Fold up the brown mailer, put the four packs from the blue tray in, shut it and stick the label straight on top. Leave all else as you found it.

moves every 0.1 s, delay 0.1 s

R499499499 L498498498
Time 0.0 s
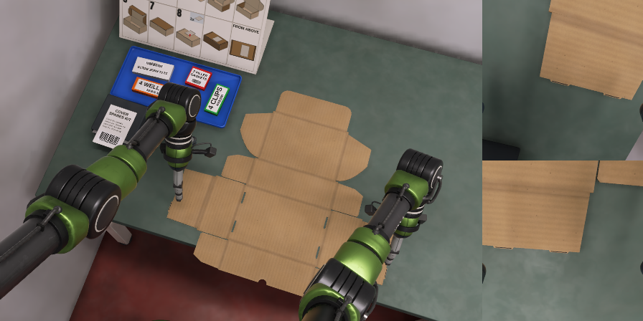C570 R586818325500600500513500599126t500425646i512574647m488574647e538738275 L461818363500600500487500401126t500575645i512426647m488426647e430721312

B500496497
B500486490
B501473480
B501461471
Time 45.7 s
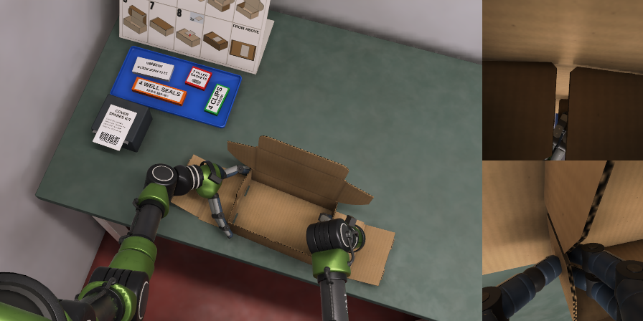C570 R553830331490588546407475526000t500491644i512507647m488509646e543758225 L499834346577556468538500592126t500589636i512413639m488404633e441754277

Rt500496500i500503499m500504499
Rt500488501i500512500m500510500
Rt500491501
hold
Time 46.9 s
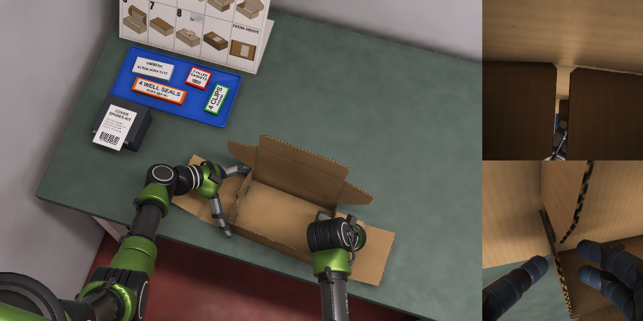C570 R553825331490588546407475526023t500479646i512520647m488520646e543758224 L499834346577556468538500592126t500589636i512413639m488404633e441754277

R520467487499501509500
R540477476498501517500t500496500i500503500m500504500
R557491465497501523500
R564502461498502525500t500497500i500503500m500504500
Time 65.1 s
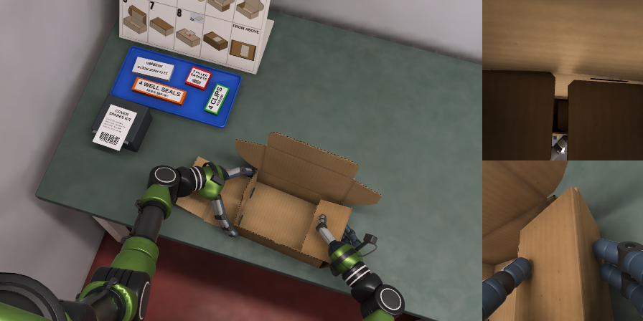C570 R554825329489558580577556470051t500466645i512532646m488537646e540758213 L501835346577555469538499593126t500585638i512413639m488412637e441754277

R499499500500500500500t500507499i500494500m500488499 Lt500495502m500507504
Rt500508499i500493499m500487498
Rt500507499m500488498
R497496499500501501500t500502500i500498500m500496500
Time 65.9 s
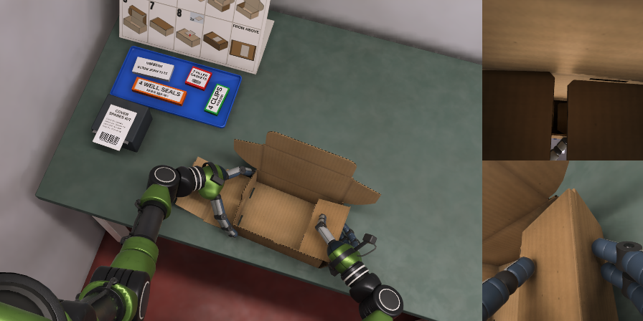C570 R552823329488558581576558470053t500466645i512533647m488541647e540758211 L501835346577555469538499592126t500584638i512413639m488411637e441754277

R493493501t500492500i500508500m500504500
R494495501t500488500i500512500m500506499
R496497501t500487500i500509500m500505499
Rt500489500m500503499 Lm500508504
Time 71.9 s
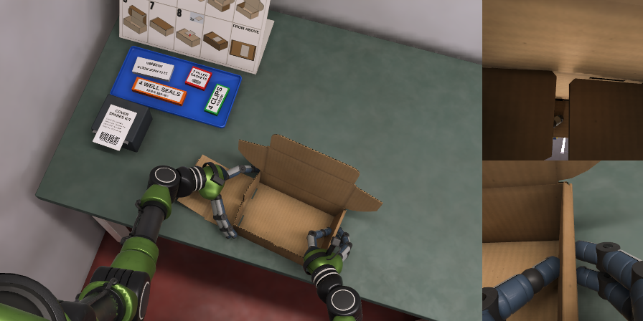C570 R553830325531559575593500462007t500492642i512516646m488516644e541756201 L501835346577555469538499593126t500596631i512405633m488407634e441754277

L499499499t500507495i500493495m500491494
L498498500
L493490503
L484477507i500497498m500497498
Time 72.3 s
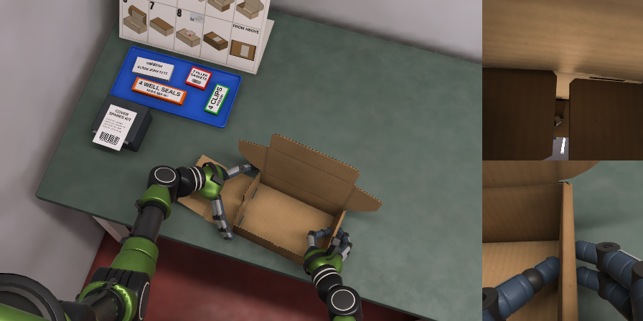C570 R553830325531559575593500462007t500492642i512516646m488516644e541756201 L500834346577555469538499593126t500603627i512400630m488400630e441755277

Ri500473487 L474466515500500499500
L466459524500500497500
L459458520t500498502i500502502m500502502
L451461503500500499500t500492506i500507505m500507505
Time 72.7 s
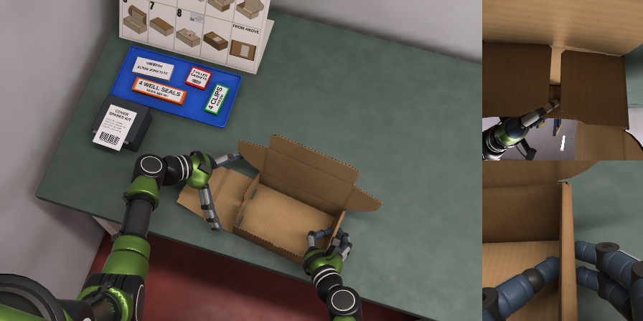C570 R553830325531559575593500463007t500492642i512515646m488515644e541756201 L490822353578554469537498593126t500603627i512398629m488398629e438755276

L450466484500500501500i500509505m500508505
L455471474500500502500t500489507i500512507m500512507
L467478477500501502500t500490507i500511507m500511507
L481488486t500490507i500510507m500510507
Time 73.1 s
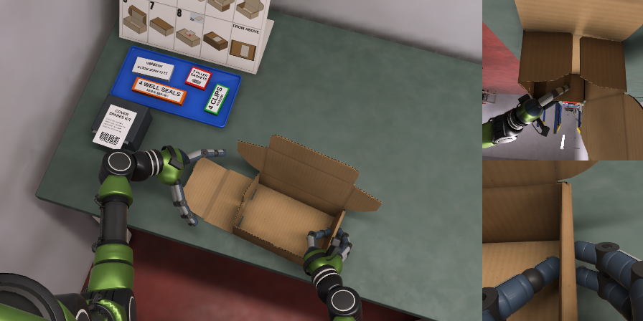C570 R553830325530559575593500463006t500492642i512515646m488515644e541756201 L475812347578555470537499593126t500591635i512410637m488410637e436757265

L492495494t500494504i500506504m500506504
Lt500495503m500504502
Lt500487506i500510505m500511505
Lt500496502i500503502m500504502
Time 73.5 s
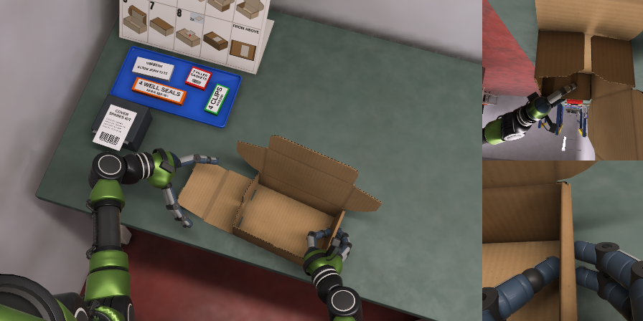C570 R553830325530559575593500463006t500492642i512515646m488515644e541756201 L473811346577556469538499593126t500579642i512420642m488420643e436757264

Rt500516493i500473486m500493498 Lt500496502i500504502m500504502
Lm500501501
Lt500498502i500503502m500503502
Lt500497503i500504503m500504503
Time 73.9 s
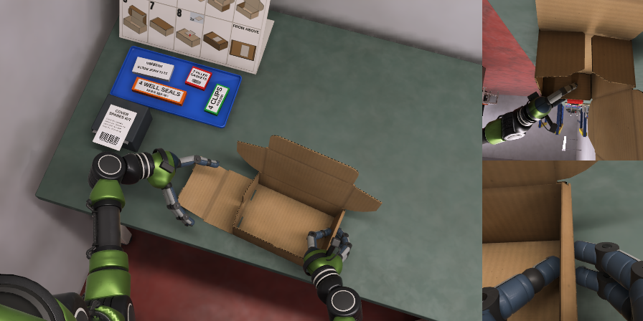C570 R553830325530559575593500463006t500492642i512515646m488515644e541756201 L473811345577556469538499593126t500578643i512421643m488422644e436757264

Li500504503
hold
Li500502501
Lt500499500
hold
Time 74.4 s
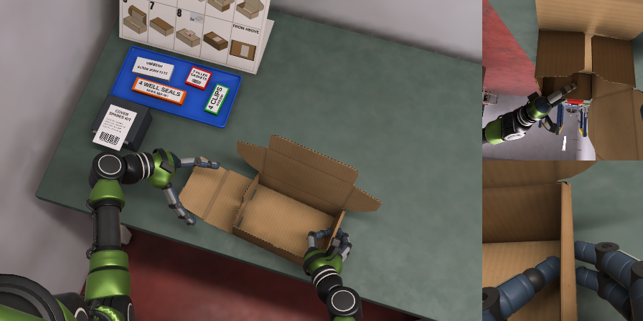C570 R553830325530559575593500463006t500492642i512515646m488515644e541756201 L473811345577556469538499593126t500575646i512425646m488425646e436757264

L503499498503502501500t500496500i500505500m500505500
L513497496516511505500t500491500i500509501m500509501
L526494493531523510500t500493502i500505502m500506502
Ri500472485 L536491490543532513500t500499500i500502500m500502500
L541490489549536513500t500493499i500508499m500508499
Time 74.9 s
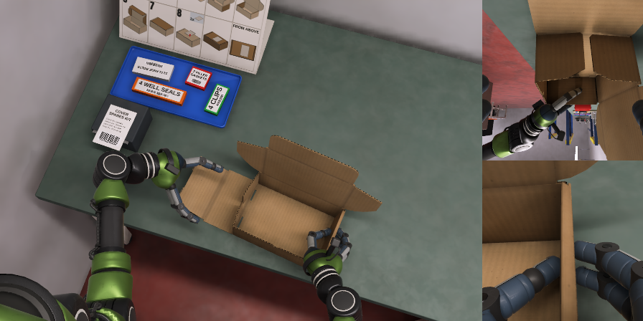C570 R553830325530559575593500463006t500492642i512515646m488515644e541756201 L478811344568567471552484584118t500568647i512432648m488432648e438757261

L542490488550537512500t500491499i500509499m500509499
L542491489551538511500t500490499i500510499m500510499
R499504497 L542492488550538511500t500490500i500511500m500511500
L542492488550539510500t500489500i500511500m500512500
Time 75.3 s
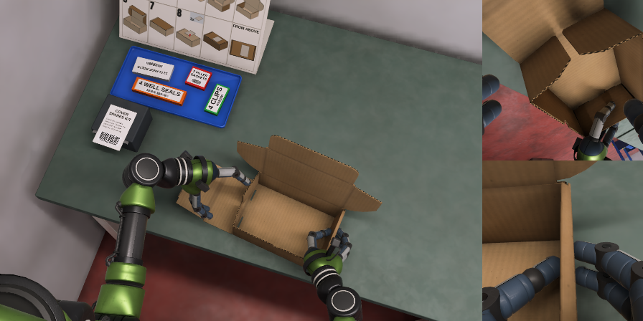C570 R553830325530559575593500463006t500492642i512515645m488515644e541756201 L491808341547588491584459537098t500558646i512443647m488443647e438758254

L542493488549539509500t500489500i500512500m500512500
L543493489549540507500t500489500i500511500m500512500
L543494489549541506500t500489500i500512500m500512500
L542494489549542506500t500489500i500512500m500512500
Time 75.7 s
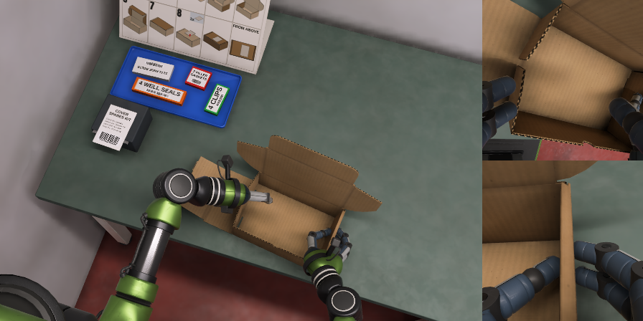C570 R553830325530559575593500463006t500492643i512515645m488515644e541756201 L507806339540588527589470466067t500543646i512459647m488460647e437758249

L542495488548543505500t500488500i500512500m500512500
L542495489547543505500t500495500i500505500m500505500
L543496490547544504500t500495500i500505500m500505500
L543496490546545503500t500494500i500505500m500505500
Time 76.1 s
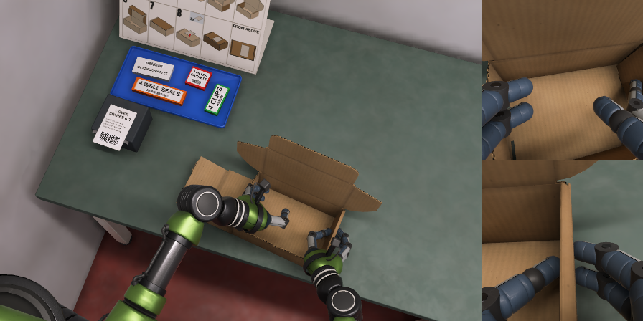C570 R553830325530559575593500463006t500492643i512515645m488515644e541756201 L519804336551572546566502425049t500534646i512468647m488469647e437758249

L543496490546546502500i500505500m500505500
L542497490545546502500t500494500i500506500m500505500
Rt500515493i500472484m500494498 L543498491545546501500t500494500i500506500m500505500
L543499490544547501500t500494500i500506500m500505500
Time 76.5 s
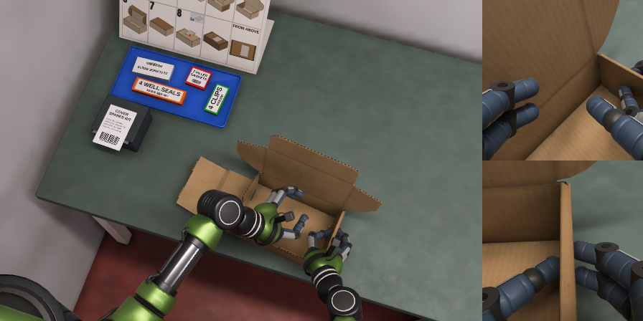C570 R553830325530559575593500463006t500492643i512515645m488515644e541756201 L534803333574549546522548415036t500527646i512474647m488474647e440758254

L544501491543548501500t500494500i500506500m500505500
L544504490542549502500t500494500i500506500m500505500
L544508489540551502500t500494500i500506500m500505500
L544510488538552503500t500494500i500506500m500505500
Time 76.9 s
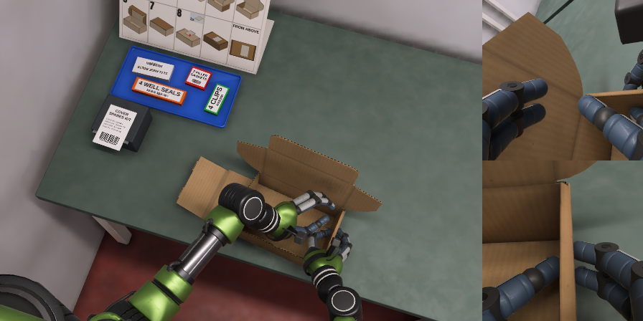C570 R553830325530559575593500463006t500492643i512515645m488515644e541756201 L549803330592533520481583448022t500520646i512481647m488480647e448757264

L543512488536553504500t500494500i500506500m500505500
L541513488533551505500t500494500i500506500m500505500
L528514491523537504500t500494500i500506500m500505500
L514515494513521503500t500494500i500506500m500506500
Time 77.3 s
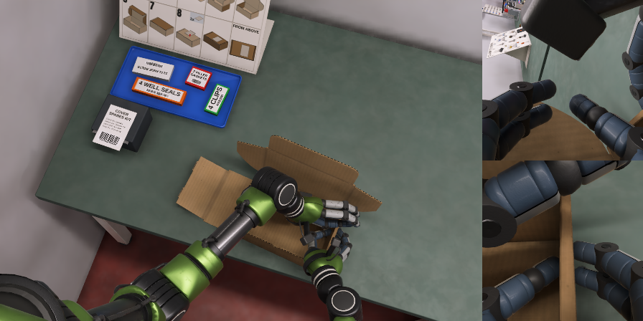C570 R553830325530559575593500463006t500492643i512514645m488515644e541756201 L564808326590537479462593502009t500513646i512488647m488486647e463751278

L504516497t500494500i500506500m500506500
L500515499i500506500m500506500
L499515500m500506500
L498514500t500492496i500506497m500506497
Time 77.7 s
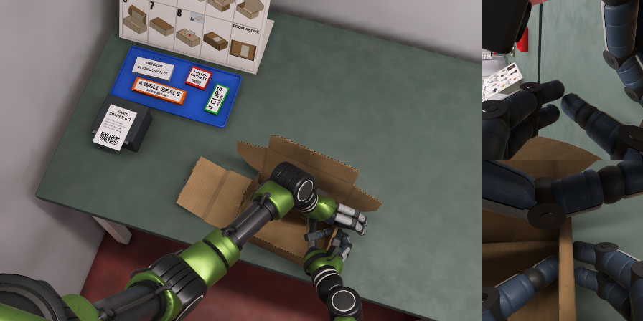C570 R553830325530559575593500463005t500492643i512514645m488515644e541756201 L566813325587541471462591513000t500506646i512494647m488492647e466749280

L498514500t500490495i500508496m500507496
Rt500513494i500474485m500496499 L498516500t500492496i500509496m500507497
Rt500509496i500477487m500498500 L498517499t500486491i500516492m500515493
Rt500505498i500483492m500499500 L499518499t500494496i500512495m500511496
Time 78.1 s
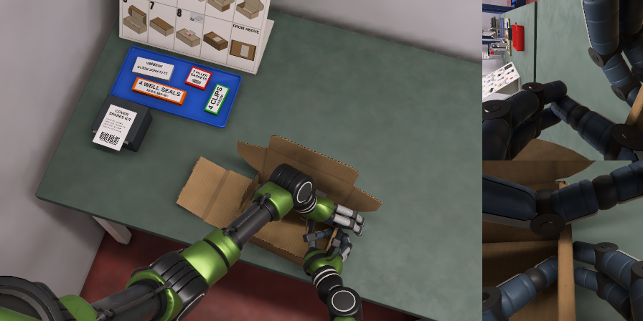C570 R553830325531559575593500462004t500493642i512514645m488515644e541756202 L565815325586542472460591514000t500497643i512495647m488493647e467748281

Rt500502499i500494498m500499500 L499518499t500505501i500506498m500505498
Rt500501499i500499500 L499518499t500508503i500504499m500503499
Ri500499500 Lt500511504i500502499m500502500
Rt500502499
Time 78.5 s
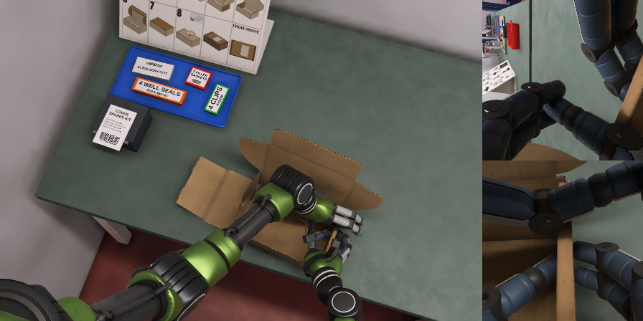C570 R553831324530558575593500463007t500492643i512516646m488516644e541756202 L565817326586544473458590514000t500494642i512493648m488492647e467748281

L500517498
Ri500497499 Li500504499
Ri500496499m500498499
Rt500503499
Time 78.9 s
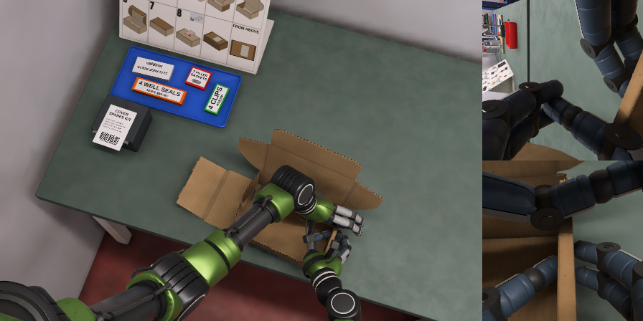C570 R553831324530558575593500463007t500492643i512516646m488516644e541756201 L565817326585545474457589514000t500493642i512492648m488491648e468748281

Ri500495498m500497498
hold
Rt500503499i500494498
Ri500494498m500496499
Rt500504498i500493497
hold
Ri500492497m500495498
hold
Rt500504498i500492497
Ri500491497
Rt500505498i500491496m500495498
hold
Ri500490496
Rm500494498
Ri500490496
Rt500506498i500489496
Rt500506497
hold
Ri500488496
Rt500506497m500494498
Rt500507497i500488495
Rm500493498
Ri500487495
Rm500493497
Ri500487494
Rt500508496
hold
Ri500487494
Ri500486494
hold
Rt500509496
hold
hold
Rt500509495i500485493
hold
hold
Rm500493497
Rt500510495
hold
Ri500484493
hold
hold
hold
Rt500511495
hold
Ri500483492m500493496
hold
hold
Rm500492497
Rt500511494
R500502501
Rt500512494i500482492
hold
hold
Ri500482491
hold
hold
Ri500481491
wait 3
Rt500513494m500491498
hold
L500514498
Ri500480491 L501508498
Rt500503500i500492498m500499501 L501501498
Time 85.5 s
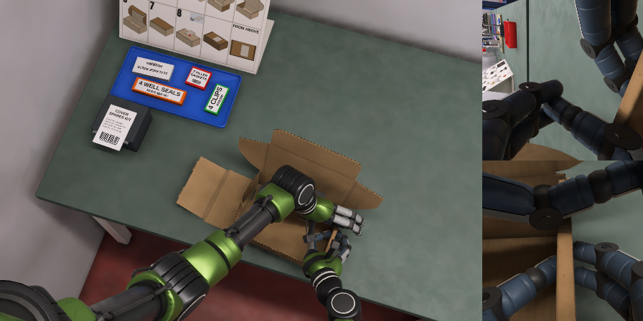C570 R553831324530558575593500463004t500493643i512515645m488514644e541756201 L565817326585545474457589514000t500494642i512492648m488491648e468748281

Rt500505498i500493498m500497500 L501493498
Rt500511495i500489497m500492498 L501486498
Rt500517491i500485494m500487495 L500479498t500505501i500504498m500504498
Rm500487495 L499470502502502496500t500498499i500506497m500506497
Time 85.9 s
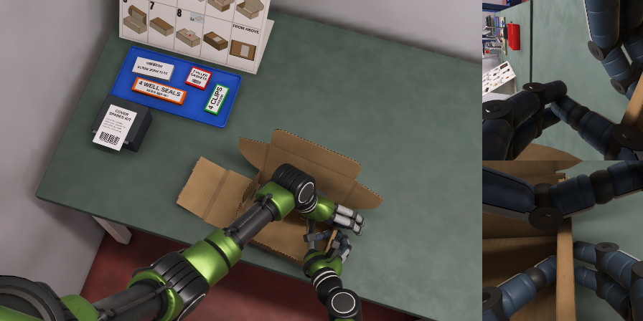C570 R553831324530559575593500463004t500493643i512515646m488514645e541756201 L565814326586543472459590513000t500500643i512496647m488495647e466749280

Rt500517491i500484494m500486495 L496456512512505492500t500494497i500509496m500509496
R500501500 L488447522520507490500t500490495i500512494m500512494
R500500502500499500500 L467452526521506493500t500493497i500509496m500509496
R501499504500498500500 L447467526516503498500t500495497i500507496m500507496
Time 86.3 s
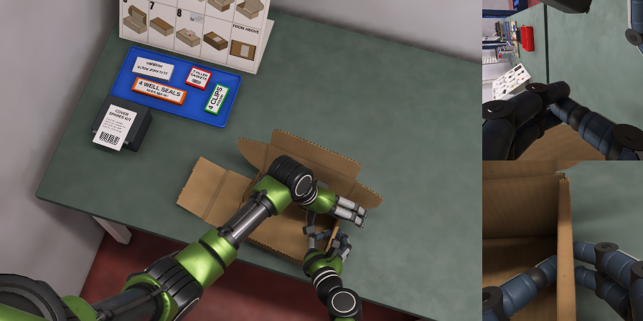C570 R553831324530559575593500463004t500493643i512515646m488514645e541756201 L563800330588540473467590528000t500499642i512498646m488497646e461752277

R502499507500497500500 L432488527509500503500t500501500i500502498m500502498
R503499509500496500500m500487495 L427504529504498506500t500508502i500497500m500497500
R503500511500495500500t500510495i500489496m500491497 L426516530500497507500t500519503i500485500m500486500
R503500512500495500500 L426522529499495507500t500512503i500493500m500494500
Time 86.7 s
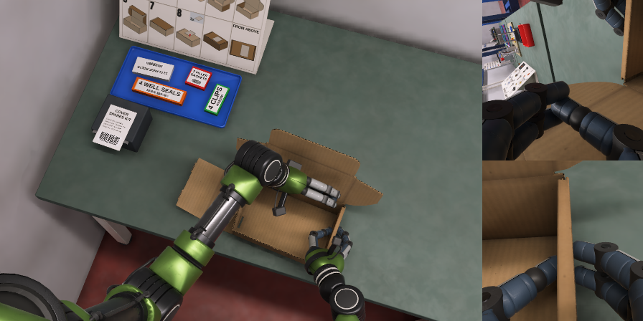C570 R554831327527559576594500466004t500493643i512515646m488514645e540757204 L542796339586545477465586537000t500501642i512496646m488495646e452754273

R504500512500495500500 L425524526498494507500t500515503i500487501m500488501
R503500510500495500500t500511495 L424523523498494506500t500506501i500495501m500495501
R502500508 L424523520498493506500t500512500i500488500m500488500
R502500506500497500500 L424523520499493506500t500511500i500489500m500489500
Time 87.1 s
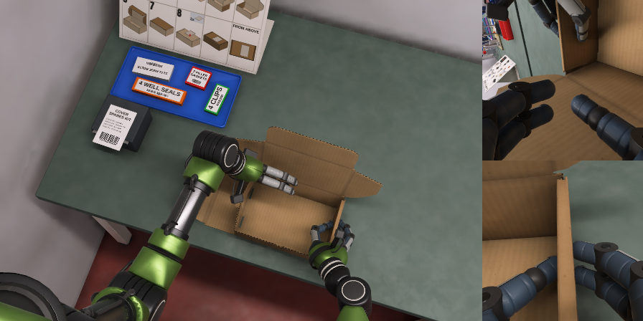C570 R555831331523559577596500472004t500493643i512515646m488514645e541757208 L518803348584551481456584533017t500518646i512484647m488484647e446755272

R501501503 L424524519499492506500
R500502502 L424524519499492506500t500504500
R500502500 L424525519499492506500
Rt500512494i500488496m500490496 L424525518499492506500
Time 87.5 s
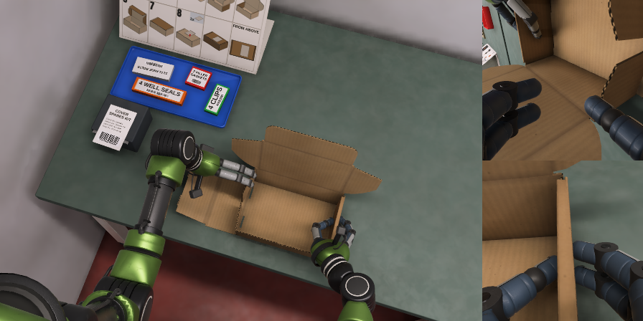C570 R555831332521559578596500474004t500493643i512515646m488514645e541758210 L493811355582556488449581528037t500528646i512474647m488474647e441756272

Rt500514493i500486495m500488495 L424526517499492506500
Rt500516491i500484494m500486494 L425528516498492507500
L426532515498493508500
L435531512497493508500
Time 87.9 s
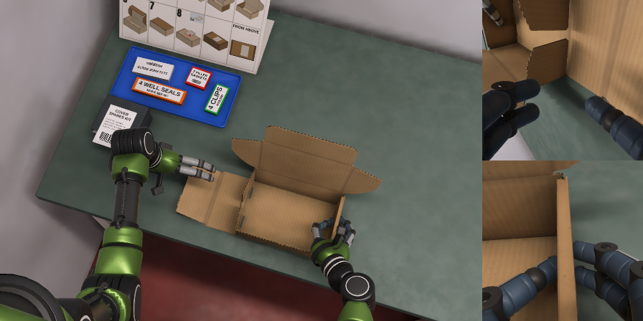C570 R555831332521559578596500474004t500493643i512514646m488514645e541758210 L467820361579561494442578521037t500528646i512473647m488473647e436755277

Rt500516491 L456523507
hold
L493504500
hold
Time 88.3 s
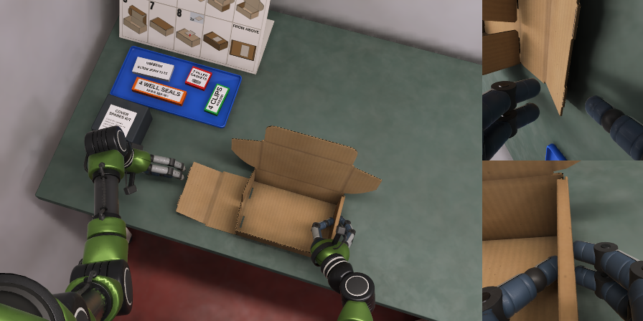C570 R555831332521559578596500474003t500493643i512514646m488514645e541758210 L453827363576565496437576517037t500528646i512473647m488473647e434753280

hold
L502507494500499500500t500499500i500501500m500501500
L505514490500498500500
L513517487t500495498i500504499m500504499
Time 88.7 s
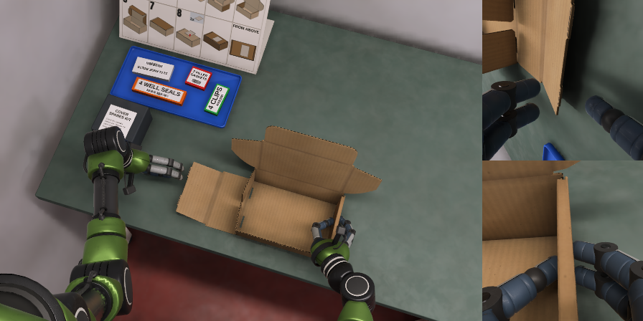C570 R555831332521559578596500474003t500493643i512514646m488514645e541758210 L453829362576565497436575516036t500527646i512474647m488474647e434754279

L522515487t500496500i500504500m500503500
L528512488t500495500i500505500m500505500
L528510490t500493500i500508500m500508500
L522507493t500489500i500512500m500512500
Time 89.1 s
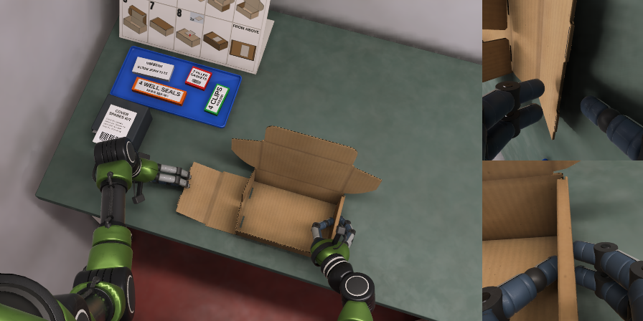C570 R555831332521559578596500474003t500493643i512514646m488514645e541758210 L460834359576565498436575515027t500522645i512478647m488478646e436755276

L514505495t500496499i500503499m500503499
Lt500488496i500510497m500509497
Lt500496500i500505500m500504500
Lt500498501i500503501m500502501
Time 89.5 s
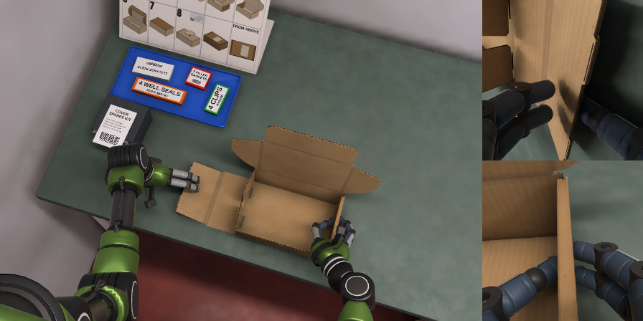C570 R555831332521559578596500474003t500493643i512514646m488514645e541758210 L465835357576565498436575515007t500512643i512488645m488487645e437755275

Lt500501502i500501501m500501501
Lt500494498i500505498m500505498
Lt500484493i500513495m500512495
Lt500481490i500516493m500515494
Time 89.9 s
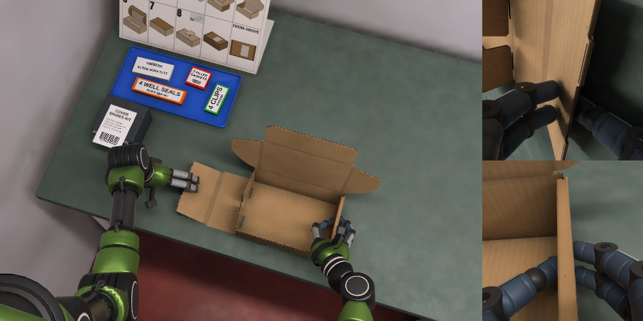C570 R555831332521559578596500474003t500493643i512514646m488514645e541758210 L465835357576565498436575515001t500509644i512491646m488491645e437755275

L500499499t500486493i500513494m500511496
Lt500489495i500511496m500509497
L502495499501499502500t500492496i500509497m500507498
L513475495501499510500t500493497i500507497m500505498
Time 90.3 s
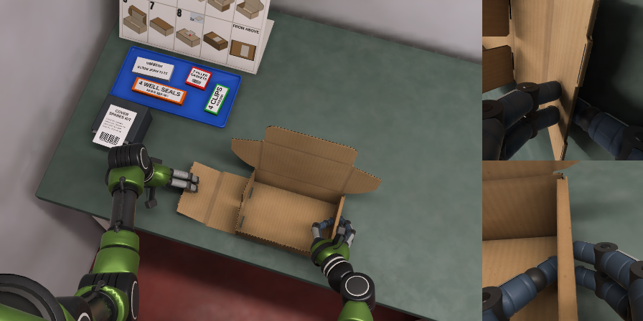C570 R555831332521559578596500474003t500493643i512514646m488514645e541758210 L465835357576565498436575515000t500508644i512491646m488492645e437755275

L526452491502498518500t500496498i500505498m500503499
L540441487503498518500t500497499i500504498m500502499
Rt500515492i500484493m500485493 L548444484502498513500t500498499i500502499
L553455483501499505500t500499500i500501500m500502500
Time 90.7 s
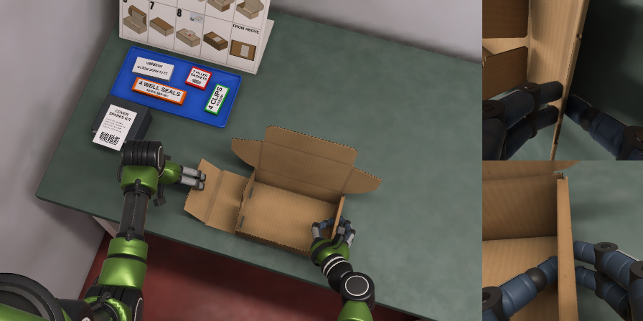C570 R555831332521559578596500474003t500493643i512514646m488514645e541758210 L475820354563578501423562515000t500508644i512493645m488490646e440757266

L554465483500500499500t500501500i500499500m500501499
L550479484499501492500t500502500i500497500m500500499
L545490486498500486500t500499500i500500499m500504498
L543495489501483483500t500500501i500501499m500505497
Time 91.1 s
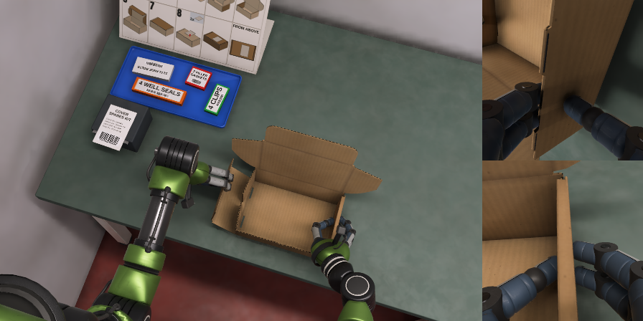C570 R555831332522559578596500474004t500493643i512514646m488514645e541758210 L489810350564577502424563516008t500510643i512487647m488482648e442757264

L545496493503462482500t500504502i500501499m500507497
L546496497505447483500t500517504i500493498m500502496
L544495500505441483500t500531504i500482498m500494496
L539492501504440485500t500516503i500493500m500501497
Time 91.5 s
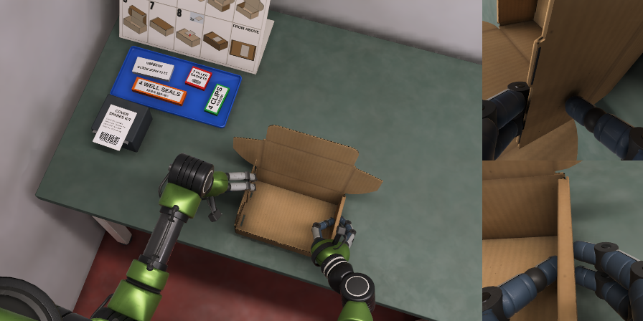C570 R556831332522559578596499473004t500494642i512515646m488515645e541758210 L503807349568565532433574491024t500520645i512482646m488477647e439758254

L530498500497436488500t500514500i500492500m500494497
Rt500514492m500485495 L520505499487433490500i500497501m500496498
Rm500482494 L513510500477431487500t500498500m500495501
Rt500508495 L509512501471432483500i500495500m500492502
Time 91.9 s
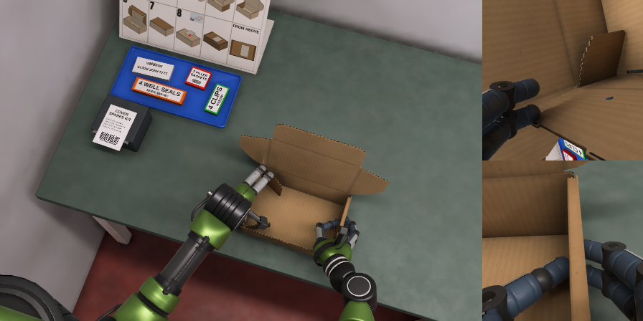C570 R557830332523558578596499472005t500503638i512525648m488525648e541758211 L508806351535562570460578451052t500541645i512471646m488473643e441758256

Rt500503498i500471489m500472490 L503513506471437479500t500496500i500504499m500500503
L502512514471438476500t500496500i500506499m500508502
Ri500474490 L503508512474449475500t500497500i500504500m500509500
R499501501500500500500 L500501502501501501500t500502501i500496502m500495501
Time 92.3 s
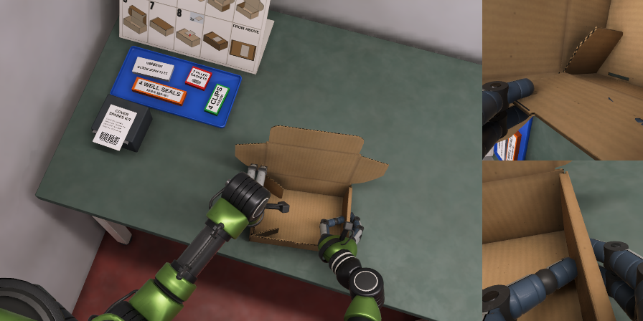C570 R560828335518561577598499478003t500500639i512520648m488522647e542758215 L505808348514577562503562422051t500537645i512468644m488470646e444757260

R498500502t500507496 L506502502506512507500t500505501i500492502m500488501
Lt500505501i500490502
Rt500509495i500480492m500479492 Lt500506501i500492501
R498497500 L502500501t500507501i500494501
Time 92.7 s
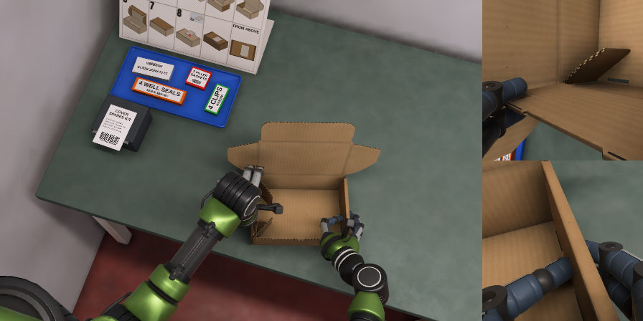C570 R560829336518561577597499478002t500501639i512519647m488522648e542758214 L505808348519576562490565424060t500538645i512461647m488461647e444758259

Lt500507501i500496500
R497498498501500500500 Lt500507500
Lt500507500
hold
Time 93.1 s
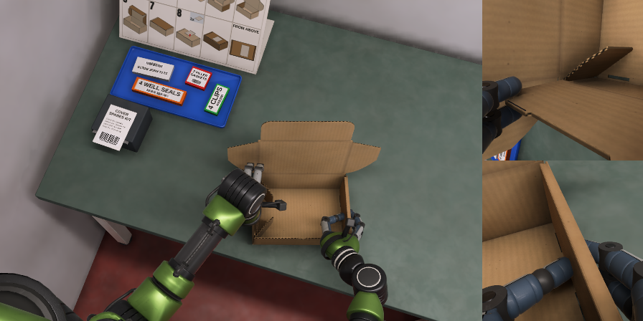C570 R560829336519560578597499477002t500501639i512519647m488522648e542758214 L505808348514577562495564423064t500540646i512458647m488459647e444757260

Lt500507500
L502501500t500506500i500498500
L502496501
L501489502t500506500
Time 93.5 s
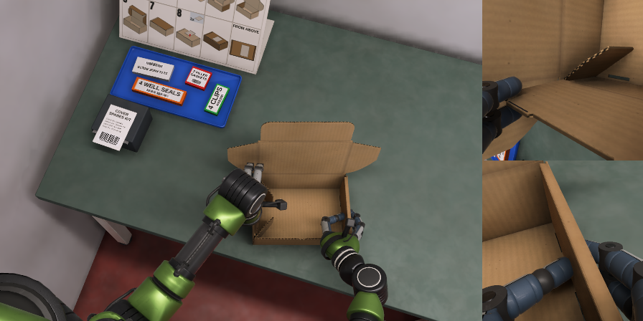C570 R560829336519560578597499477002t500501639i512519647m488522648e542758214 L505808349514577562495563423065t500541645i512458647m488459647e444757260

L500482502i500499500
L497478502
L484481499t500496500i500502500m500503500
L467487497t500489499i500506499m500507499
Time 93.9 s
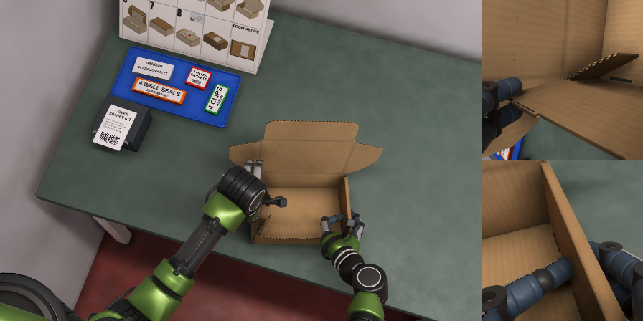C570 R559829336518560578597500478002t500500639i512519647m488520647e542758214 L504802349514577562496563423069t500545646i512459647m488460647e444757260

R499499499i500481493m500482493 L447495492t500483498i500511499m500511499
Ri500483493m500483493 L435501487500499498500t500499500i500501500m500499500
R497499496500502500500t500505498i500487495m500487495 L436508486494497486500t500505501i500497501
R494500492500503500500t500506497m500486495 L446514488487495470500t500505501i500498500m500497500
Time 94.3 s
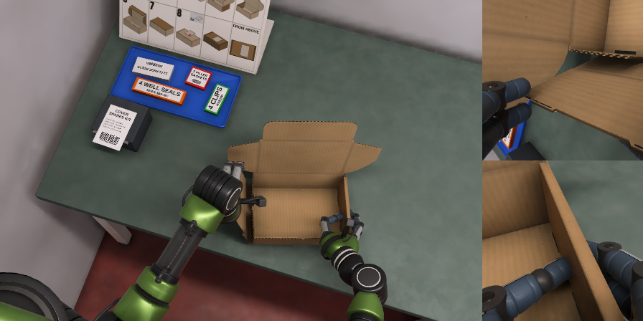C570 R559829336519560578597499477002t500500639i512518647m488521647e542758214 L488801347516577562498563422053t500535645i512465646m488465646e437758249

R491501488500505500500t500508496i500485494m500484494 L461516496481490457500t500502500i500498500m500498500
R490502487500506500500t500511494i500484493m500482493 L475517503479484451500t500499500i500501500m500500501
R490502486500506501500i500483493m500481493 L484515510477478452500i500499500m500500501
R490502486500506501500t500511494 L489515513474473455500i500501500m500501500
